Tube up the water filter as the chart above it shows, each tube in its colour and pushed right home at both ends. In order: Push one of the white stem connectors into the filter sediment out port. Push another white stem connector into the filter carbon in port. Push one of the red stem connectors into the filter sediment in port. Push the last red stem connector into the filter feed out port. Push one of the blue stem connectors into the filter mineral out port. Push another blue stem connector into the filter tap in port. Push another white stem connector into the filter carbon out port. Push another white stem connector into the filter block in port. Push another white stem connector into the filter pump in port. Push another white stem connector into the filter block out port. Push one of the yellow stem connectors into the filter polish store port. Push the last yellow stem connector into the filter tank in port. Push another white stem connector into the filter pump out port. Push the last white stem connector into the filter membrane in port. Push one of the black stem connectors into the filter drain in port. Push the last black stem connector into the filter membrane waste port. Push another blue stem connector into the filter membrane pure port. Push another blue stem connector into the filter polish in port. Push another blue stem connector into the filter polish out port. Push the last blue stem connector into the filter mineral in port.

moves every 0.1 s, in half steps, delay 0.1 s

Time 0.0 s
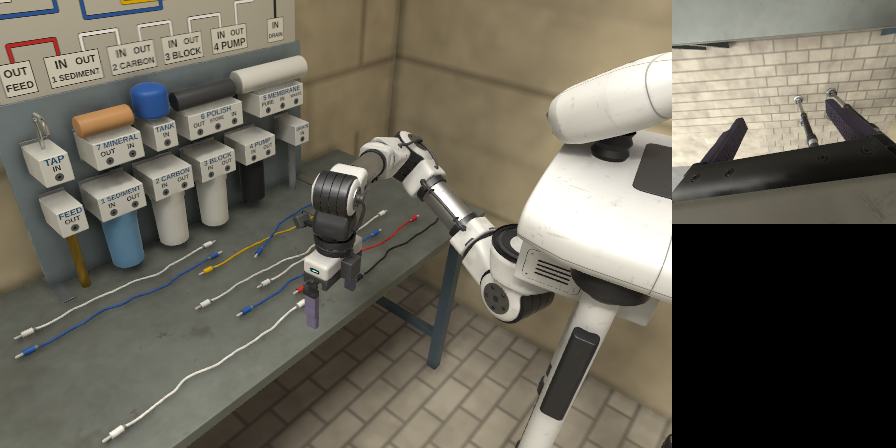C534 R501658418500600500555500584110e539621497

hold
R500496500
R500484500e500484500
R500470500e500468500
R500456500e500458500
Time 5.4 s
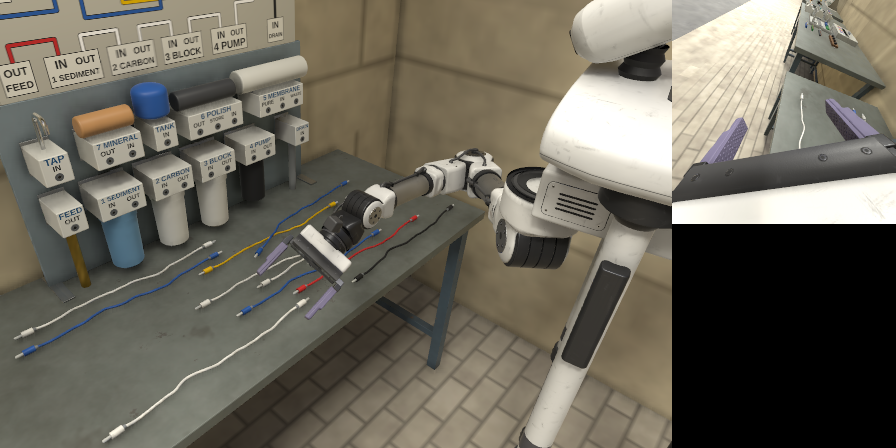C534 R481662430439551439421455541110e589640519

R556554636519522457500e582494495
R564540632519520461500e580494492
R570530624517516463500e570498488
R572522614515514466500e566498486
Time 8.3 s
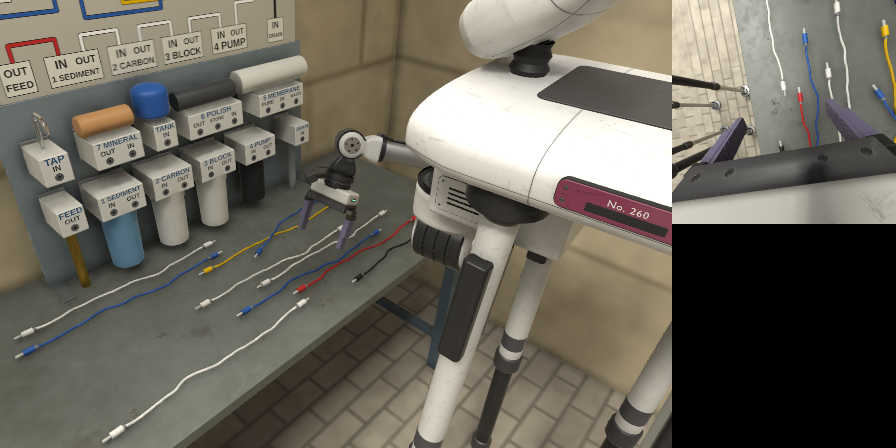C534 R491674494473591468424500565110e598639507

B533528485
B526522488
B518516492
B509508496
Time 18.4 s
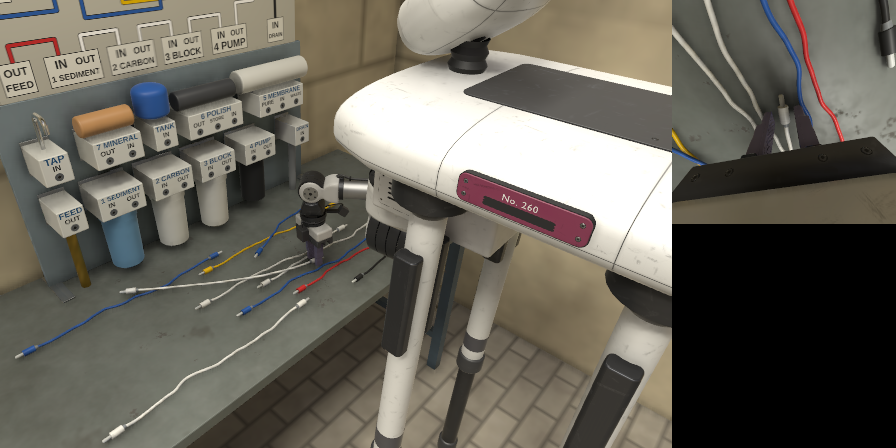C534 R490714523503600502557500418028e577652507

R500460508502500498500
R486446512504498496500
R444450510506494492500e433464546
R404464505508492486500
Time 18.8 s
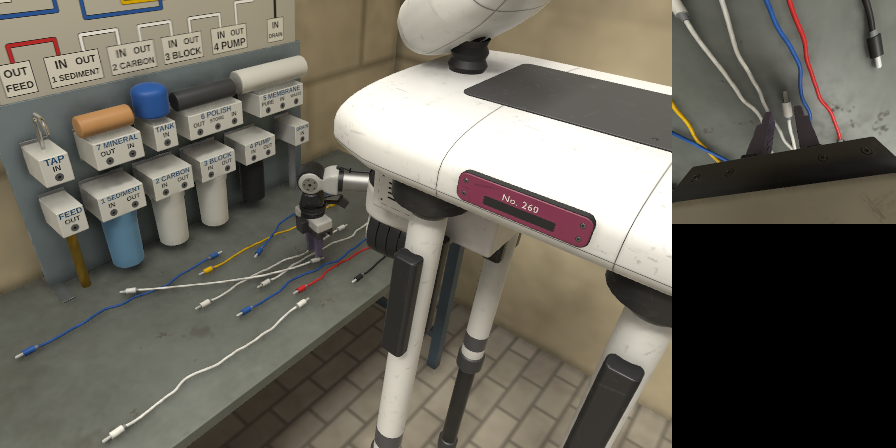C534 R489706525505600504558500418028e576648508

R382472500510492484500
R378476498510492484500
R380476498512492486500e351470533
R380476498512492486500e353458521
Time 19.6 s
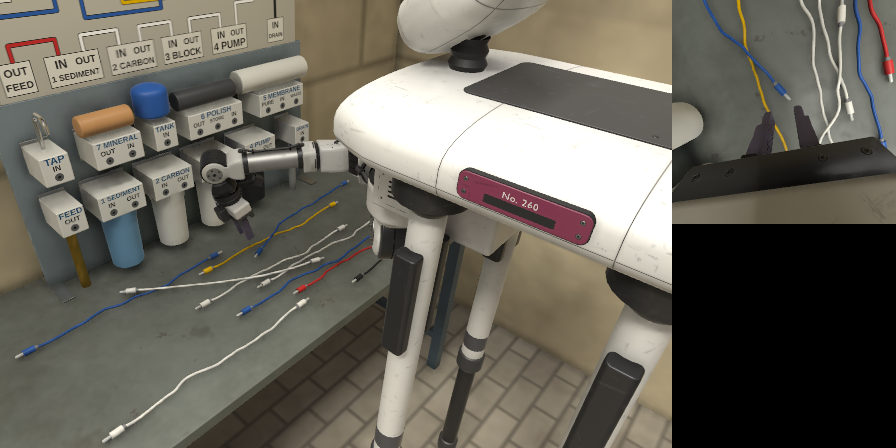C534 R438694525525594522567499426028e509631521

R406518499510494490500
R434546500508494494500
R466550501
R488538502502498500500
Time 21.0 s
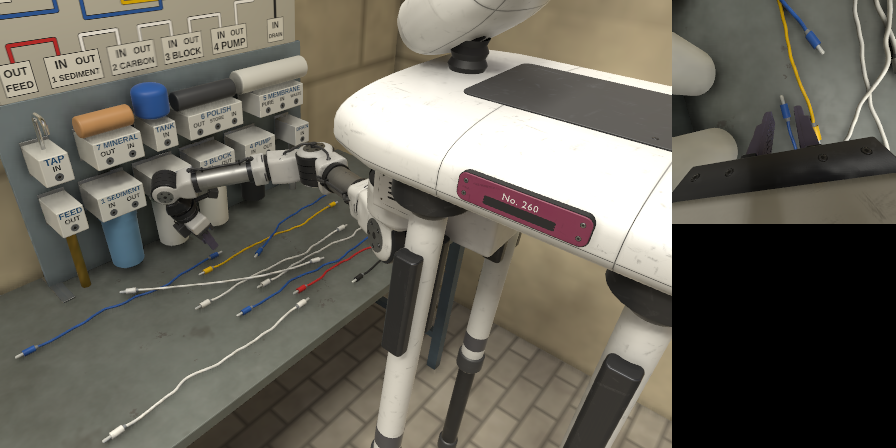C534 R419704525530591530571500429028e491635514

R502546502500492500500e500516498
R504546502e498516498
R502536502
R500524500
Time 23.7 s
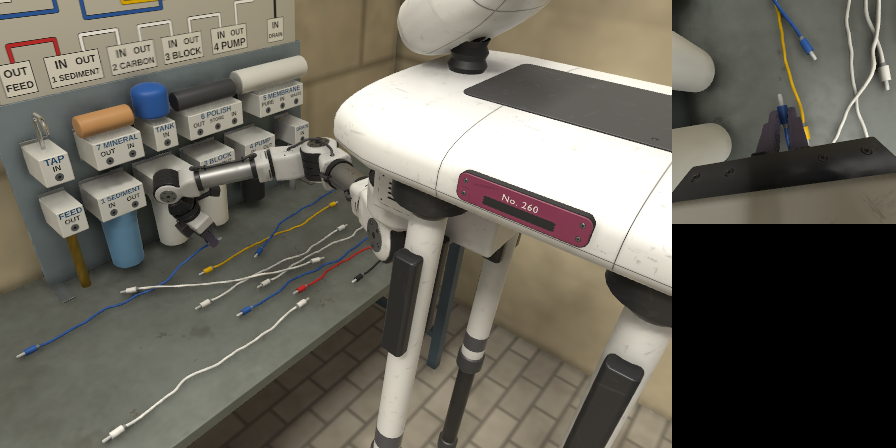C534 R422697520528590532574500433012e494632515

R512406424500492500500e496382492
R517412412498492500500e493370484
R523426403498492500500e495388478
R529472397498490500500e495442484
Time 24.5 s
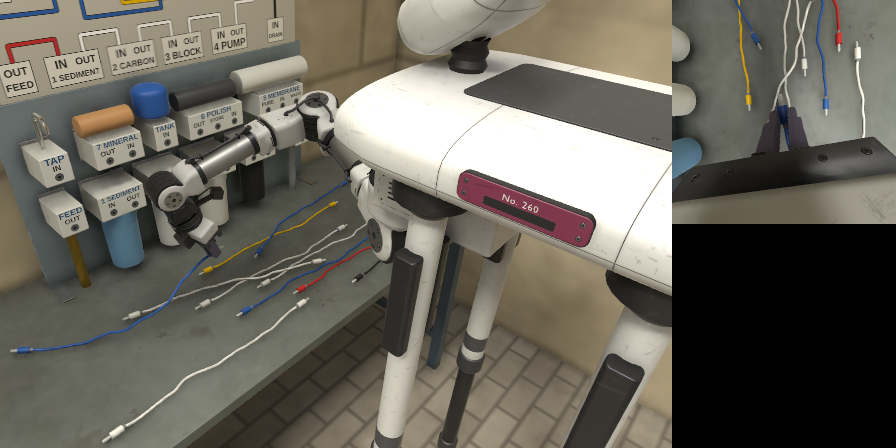C534 R433683484524590535583500444012e492604512

R532596443500494500500e474556497
R523592461e488584506
R513584478498498500500
R504572492
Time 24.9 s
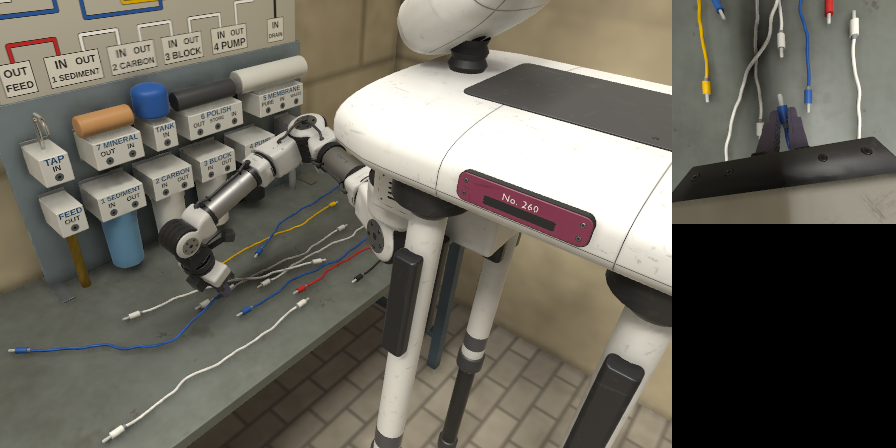C534 R439705473523591536585500447012e487622512

R500554498e506572502
R500534498
R500518500
R500506502
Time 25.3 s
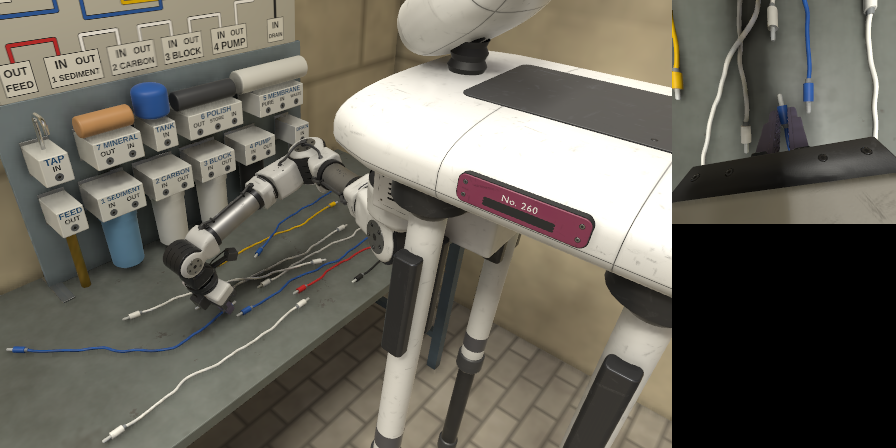C534 R439713473523591535585500447012e488632512

hold
hold
R500500500
R500500500500500500516
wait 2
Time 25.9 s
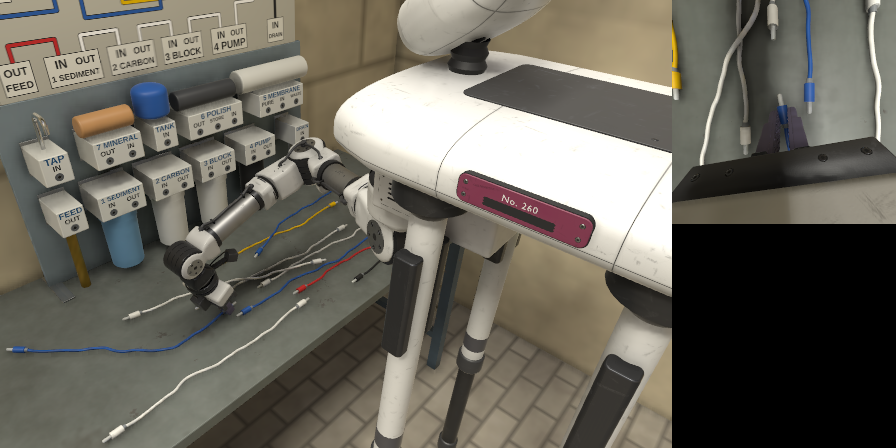C534 R439714473523591536585500447012e488632512

hold
hold
hold
hold
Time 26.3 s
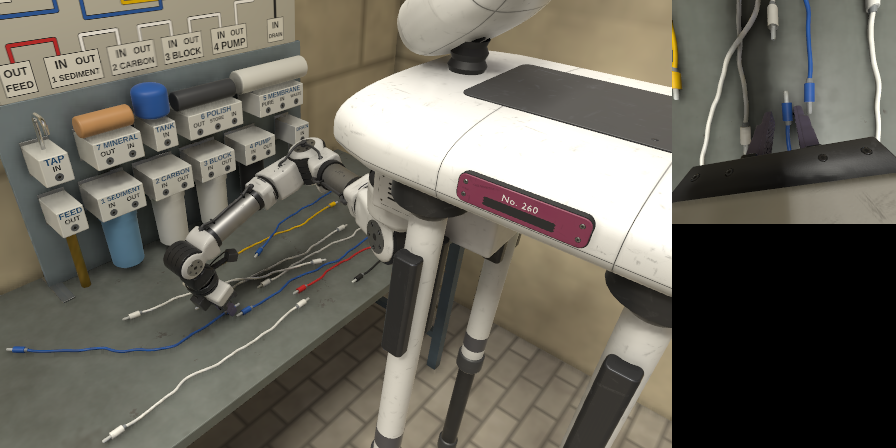C534 R439714473523591536585500447028e488632512

hold
R500490500
R498478498500496500500
R490456498500484500500
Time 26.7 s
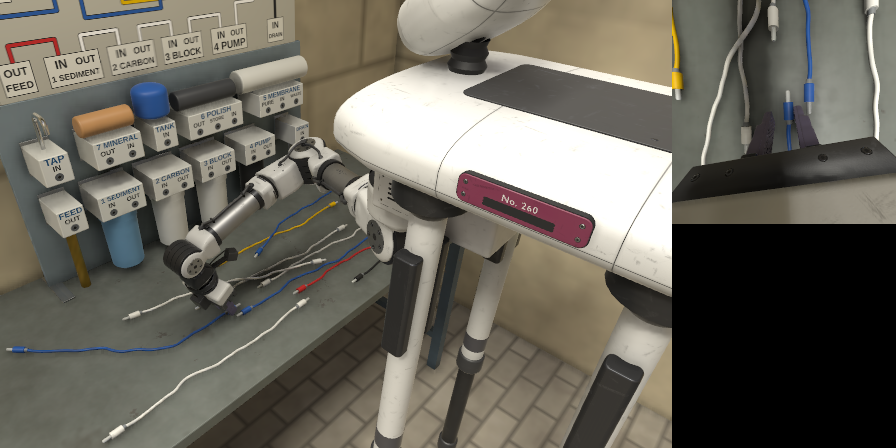C534 R439712473523591536585500447028e488632512

R478440497500466500500
R462450497500444500500e488452494
R450470494500428500500e486454492
R446484494500420500500e492464494
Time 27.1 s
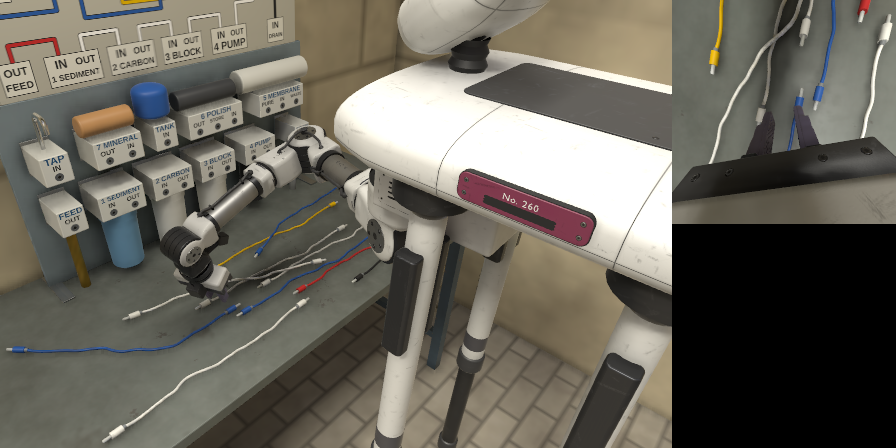C534 R433702472511591541597500475028e487624512

R446486494500418500500e504472500
R444486494500418500500e508472502
R444486492500418500500e516472506
R444486492500418502500e522472509
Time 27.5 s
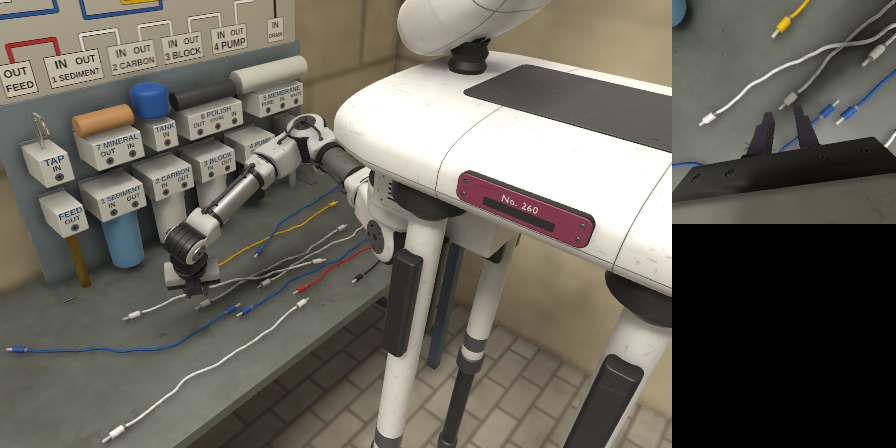C534 R420699470483591539591500541028e487616511

R446486492500418500500e528478513
R446486494500418500500e526482511
R446488492500418500500e526484511
R446486494500418500500e524486509
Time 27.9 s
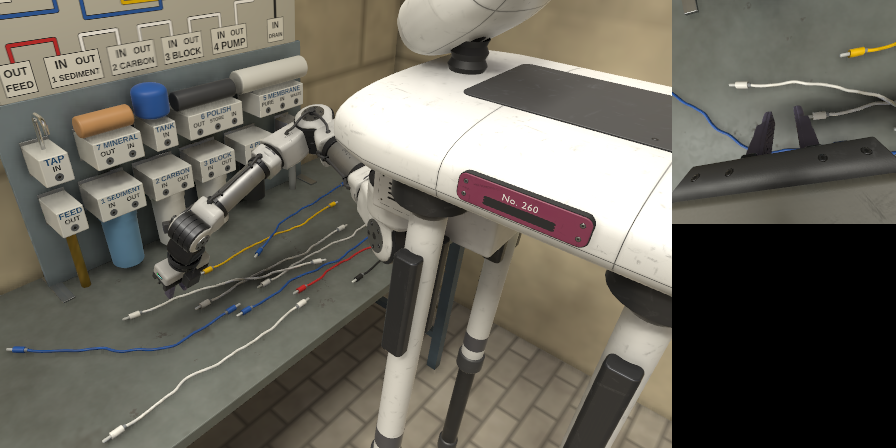C534 R409696469464591522552500586028e492612513

R446486492498418500500e518492507
R446486492498418500500e512494504
R446486492500418502500e500502500
R446490492500418502500
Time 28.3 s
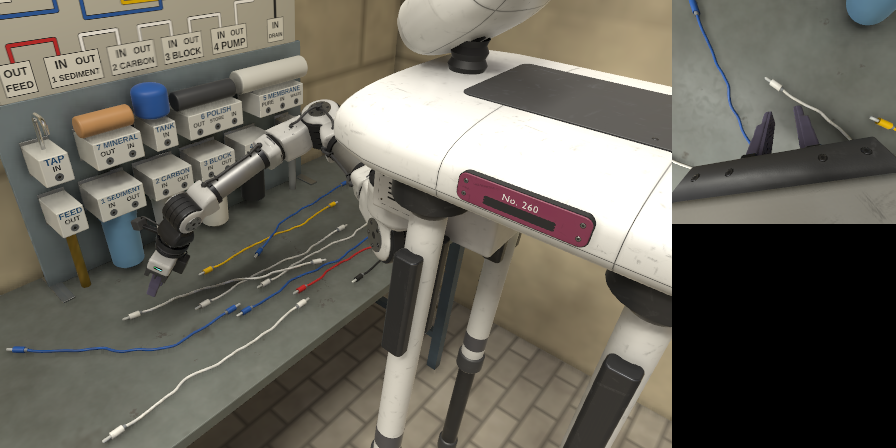C534 R397693467458591498495500600028e494610514

R448500492500418500500
R452526495500424500500
R460546495500436500500
R476550495500462500500e474554489
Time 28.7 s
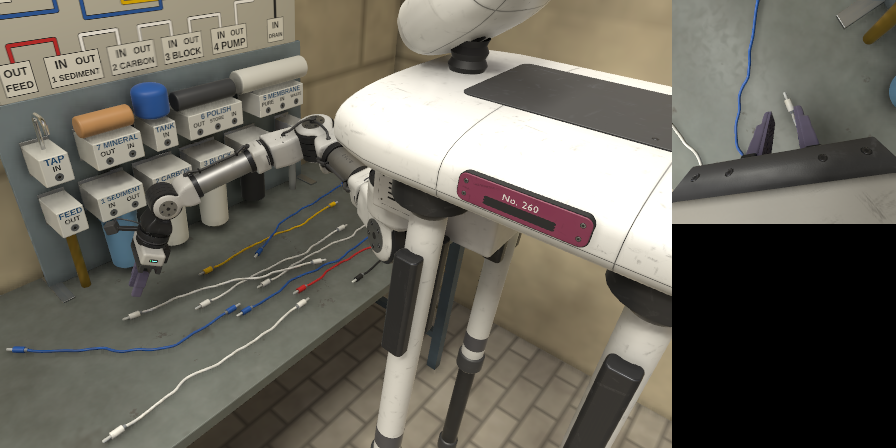C534 R388696466464591478449501586028e491618514

R490538498500484502500e486524494
R500520500e496506498
Re500504500
hold
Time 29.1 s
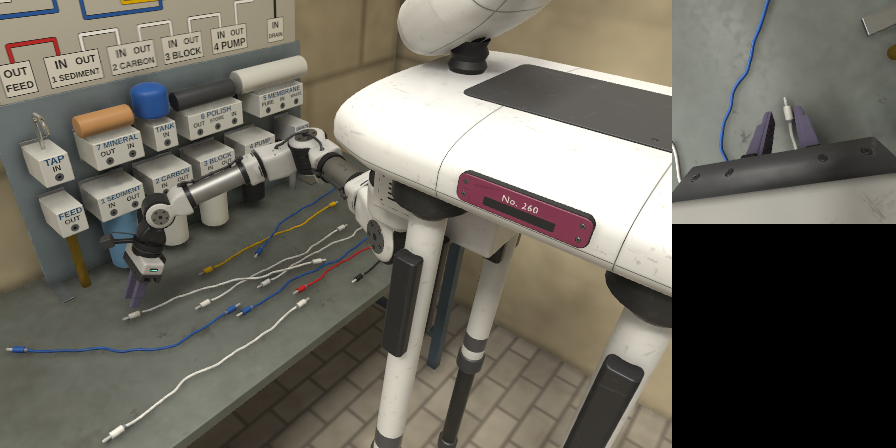C534 R386703465466590473439501579028e488626512

hold
R500500500
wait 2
R500508502
R500520504
R500536504
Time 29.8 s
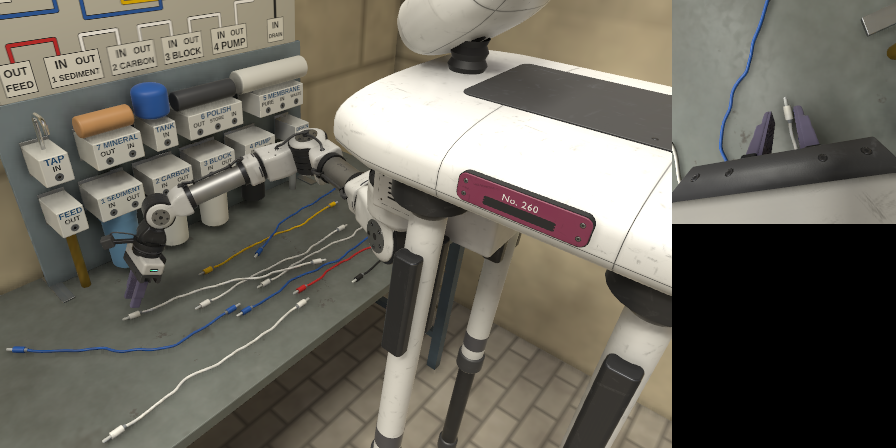C534 R386703465466590474439500579028e488627512

R500544502500498502500
R500544500
R500536502e494516496
R500524500
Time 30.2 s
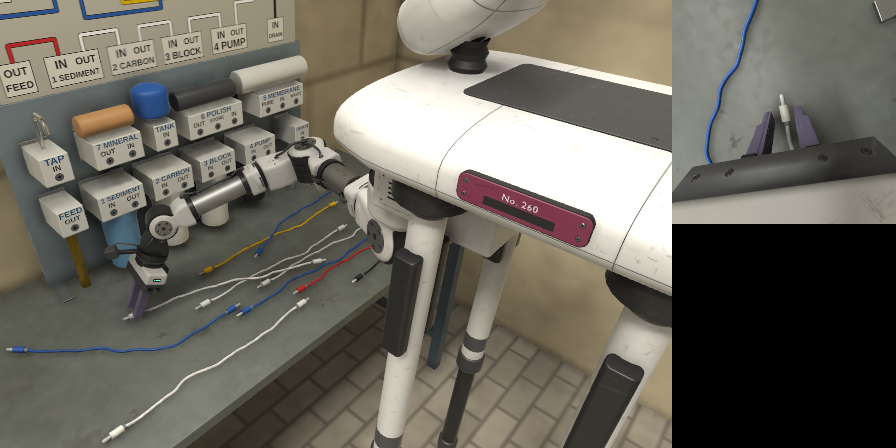C534 R386711466466590473438500579028e487632512

R500512500
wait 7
R500506500500500500472
hold
hold
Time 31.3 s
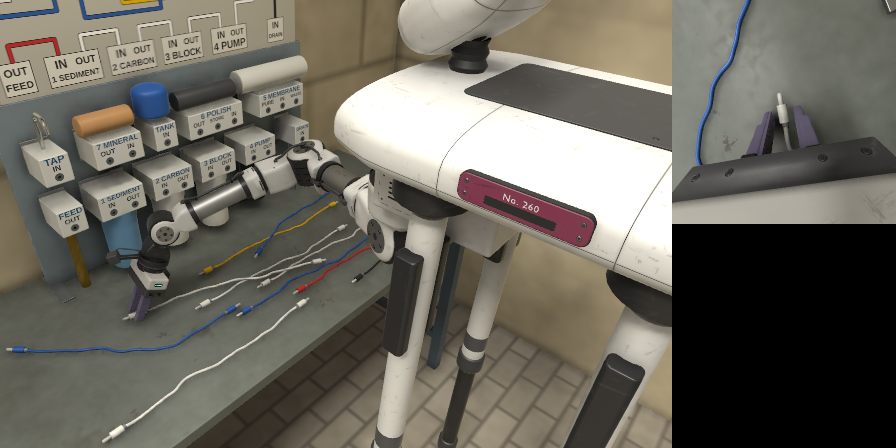C534 R386714466465590473438500579028e487633511

hold
hold
hold
hold
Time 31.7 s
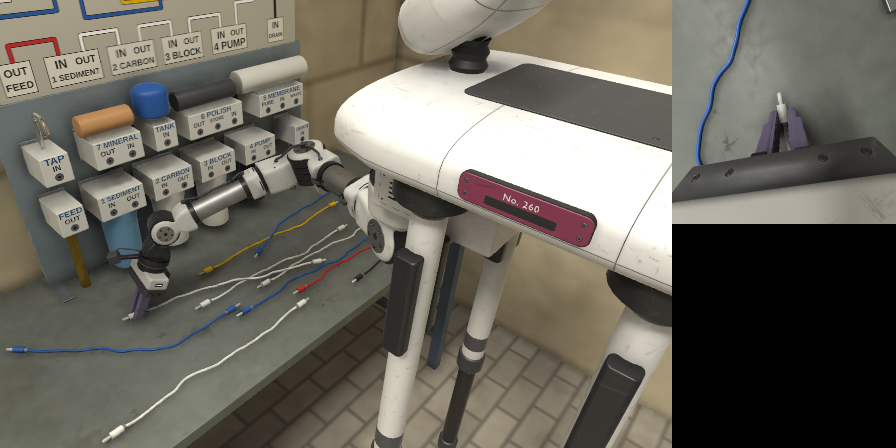C534 R386714466465590473438500579012e487633512

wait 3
R498494500
R500478502502502500500
R504446510500510500500
R509420524500520500500e522444515
R516412551500540500500e537428519
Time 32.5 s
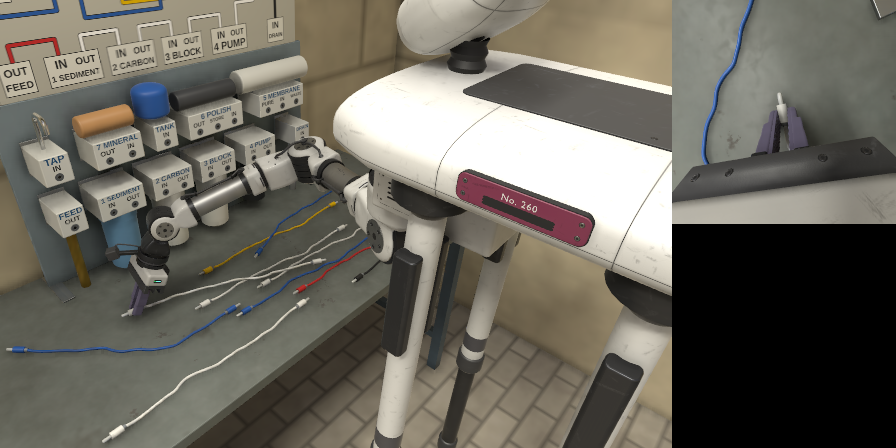C534 R386707468464590475442500582012e490627513

R524414573500558500500e551416520
R533418585500570500500e558416516
R541420581500576500500e554414508
R548416572498580500500e550412500
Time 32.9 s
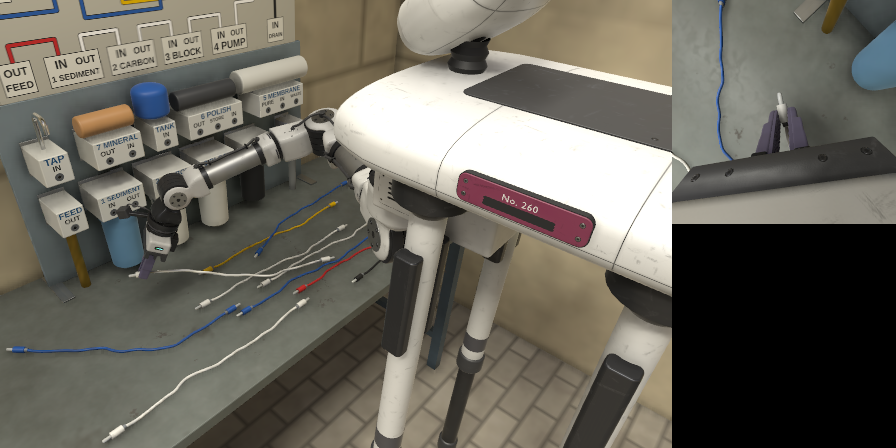C534 R391691481458590490475499597012e498613516

R552410560498580500500e552430500
R554406554500580500500e546460501
R548408552500578500500e532478501
R524424561500568500500e508488498
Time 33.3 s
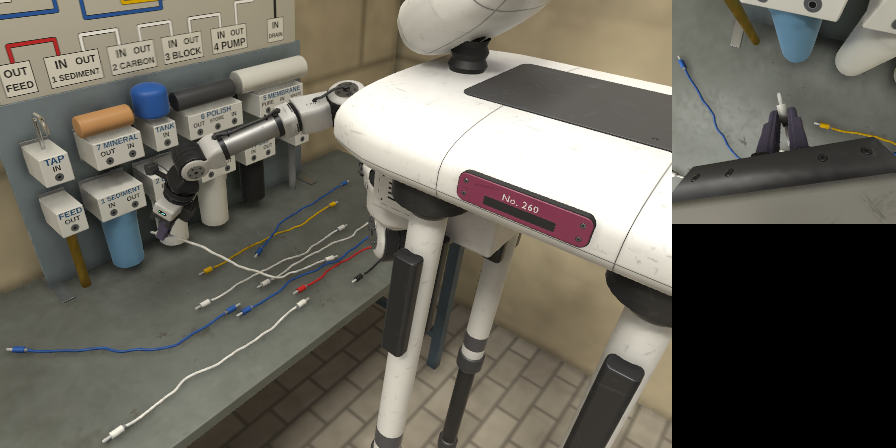C534 R403669496459590518539500592012e511598517

R498446566500554500500e488508500
R482476553500532500500e478520501
R479498531
R486504516502502500500
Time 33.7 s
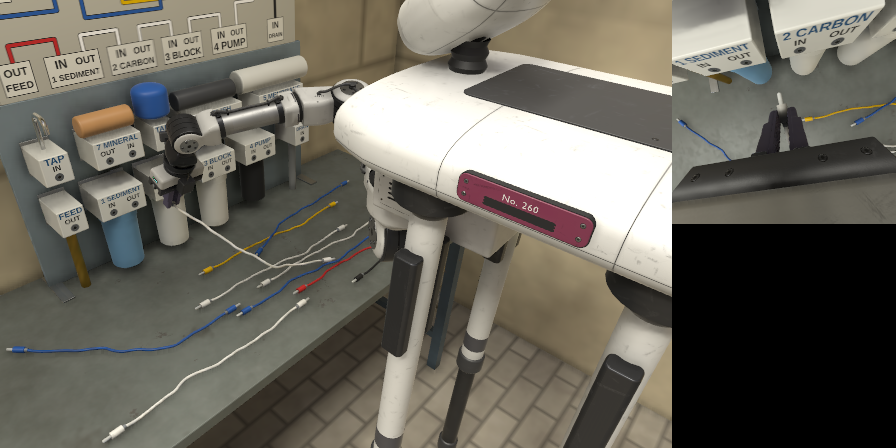C534 R403660507467590529567500575012e508600517

hold
R500500500500500500500
hold
hold
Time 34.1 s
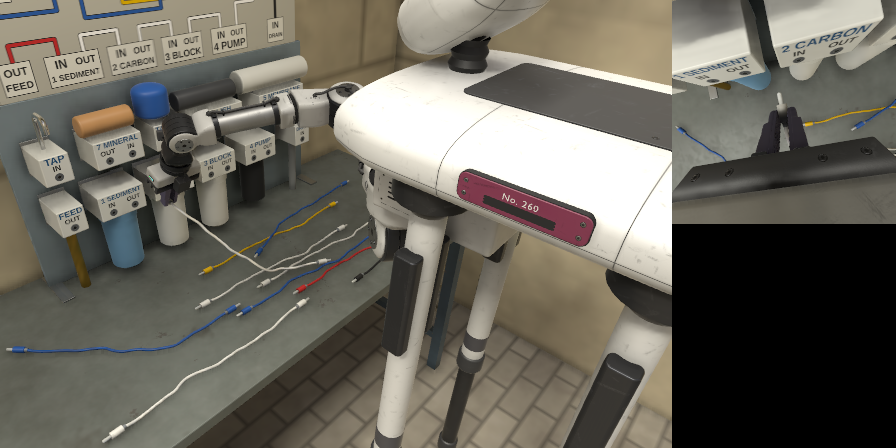C534 R401661509467589530567499574012e508600517

hold
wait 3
R492502498
R482506495
R468510491
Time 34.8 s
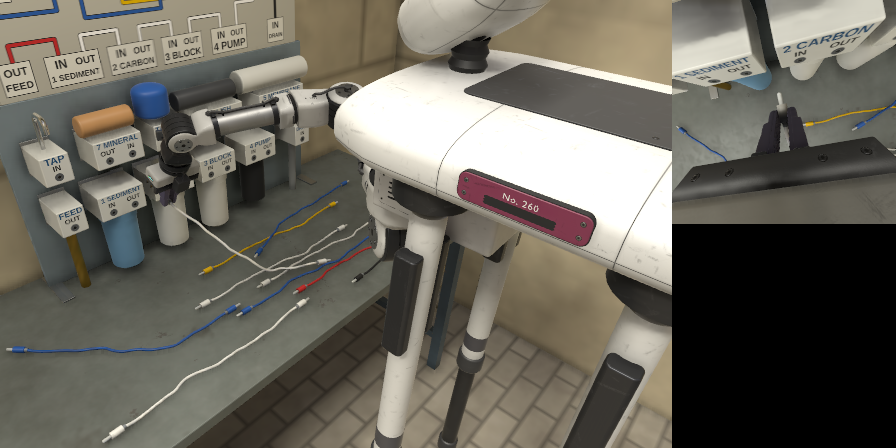C534 R400661508467590530567500575012e507601517

R458512489
R452514487
R452514487
R464510491500500502500e466506487
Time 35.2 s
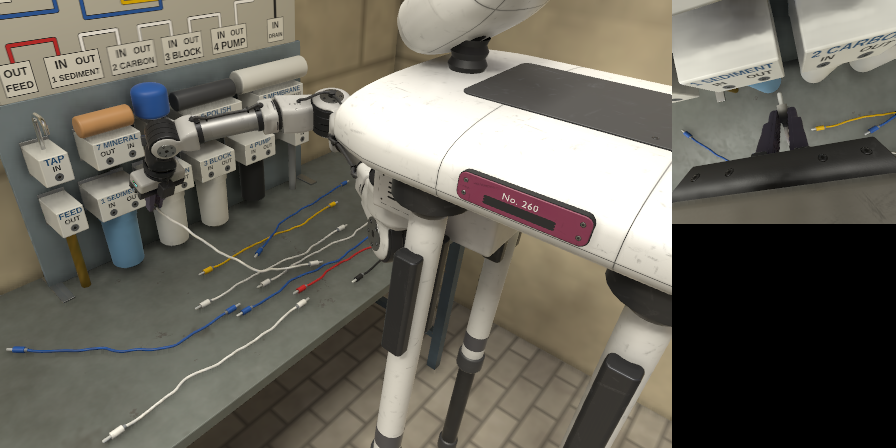C534 R392663506467590530567499574012e499603515

R476506495
R484504502
R486508508
R488510512
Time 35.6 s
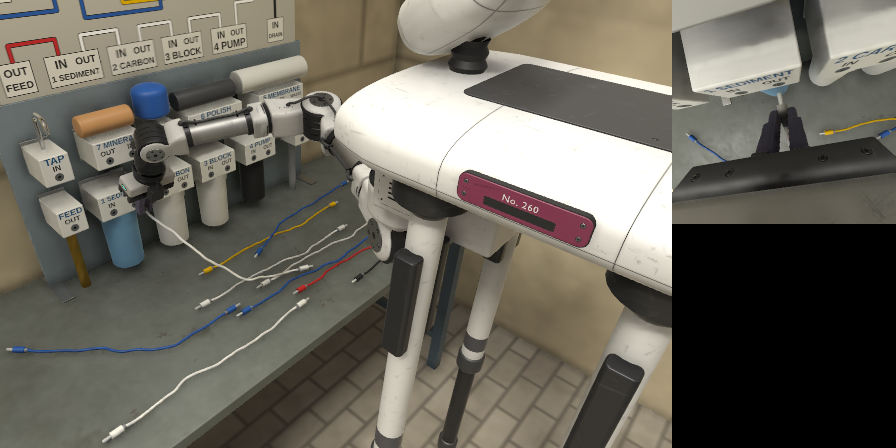C534 R386665506467589530567500574012e493605512

R490508512
R488504512
R488502512
R492500508
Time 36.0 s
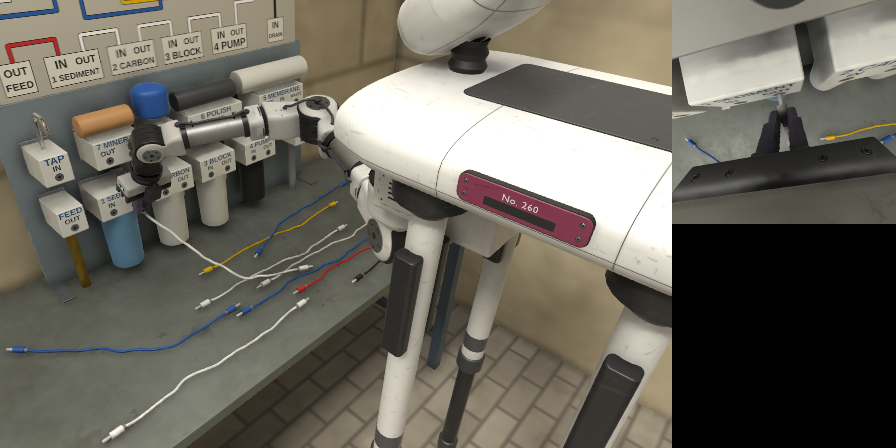C534 R384666508467589530567500574012e491607512

R494500504
hold
R494500504500500502500
hold
hold
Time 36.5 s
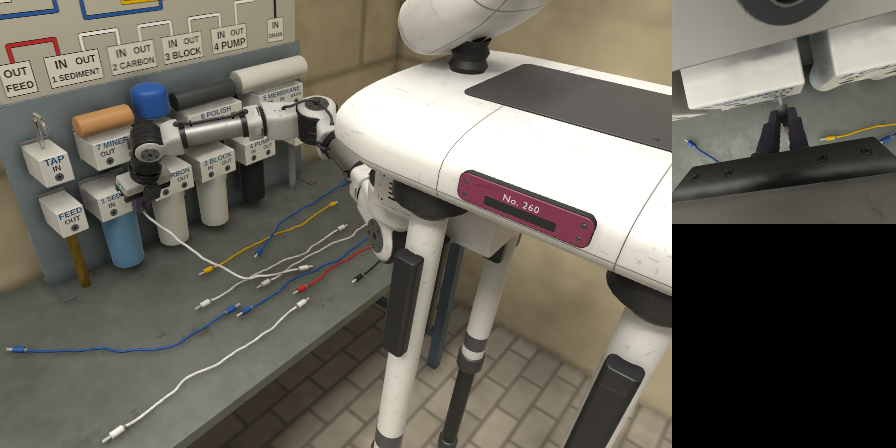C534 R384666508467590530567500574012e491607512

R496500502
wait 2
R492498506494500494500
R486496512488500490500
R484498513492500492500
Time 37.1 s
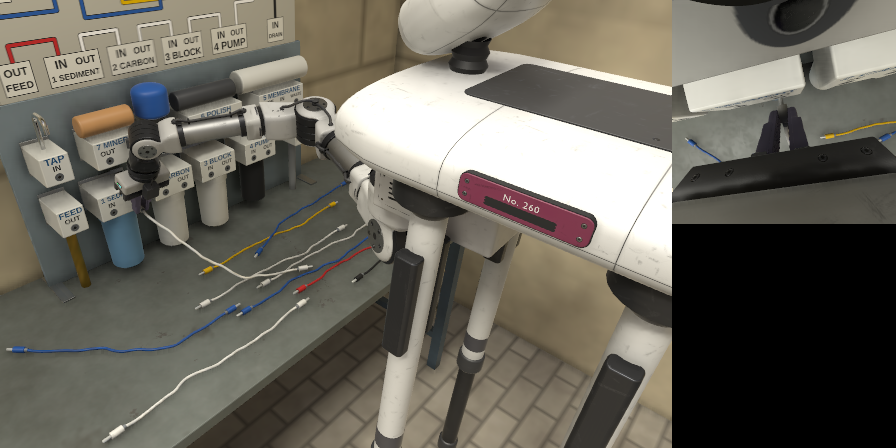C534 R383666509471592527567500574012e490607511

R486498512
hold
hold
R492500506
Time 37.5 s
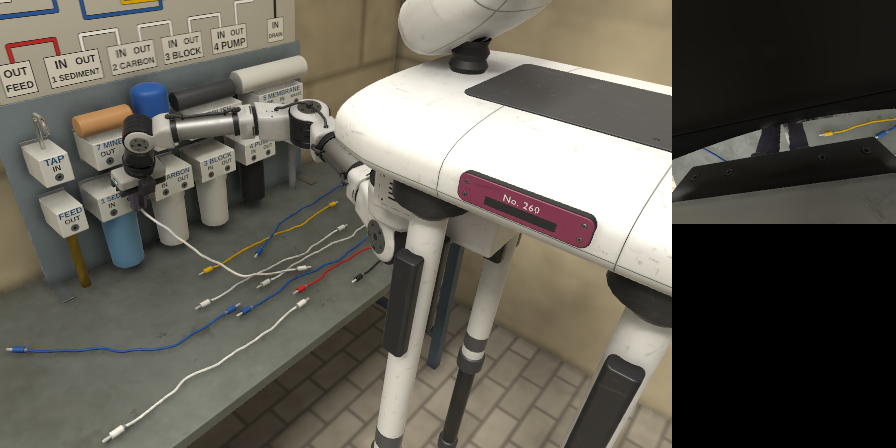C534 R382666510474593524568499574012e487608510

hold
hold
R490500508
R488500510e498498498
R488500510e498498498
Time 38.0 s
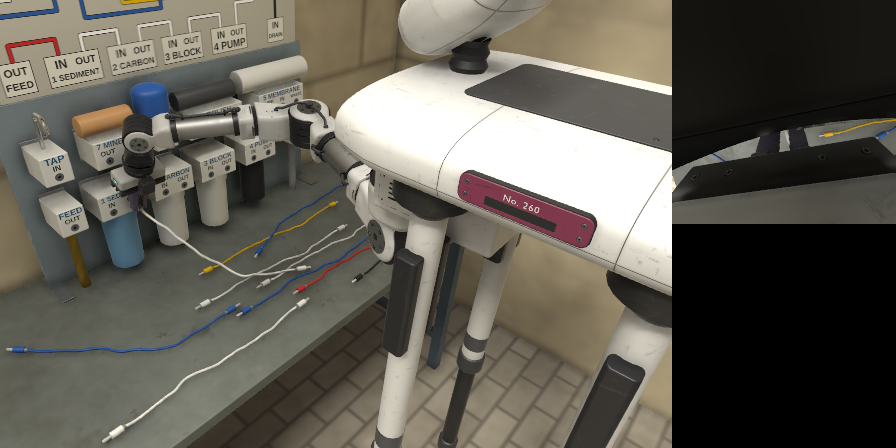C534 R382666510474593524567499574012e487609510

R488500510e498498498
R486500512e498498498
R488500510
R494500504
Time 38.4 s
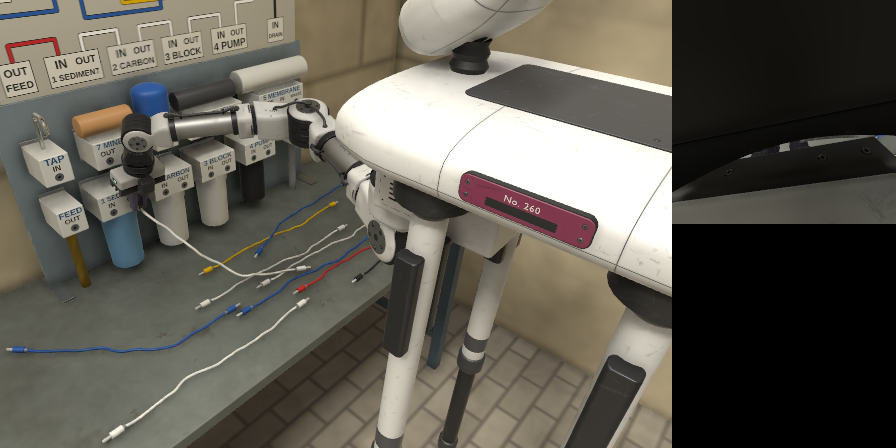C534 R382666510475594524567499574012e486608509

R500500500
R500500498
hold
hold
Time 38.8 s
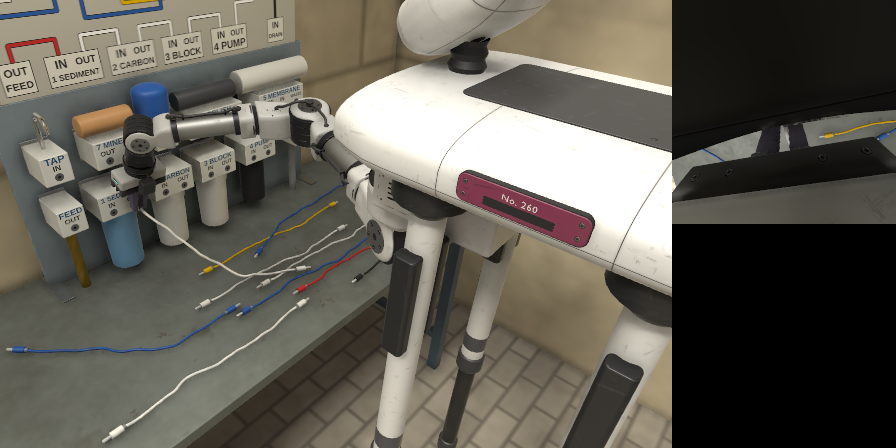C534 R382666510473593525567500574012e487608510

hold
hold
hold
hold
R500500498500500500516
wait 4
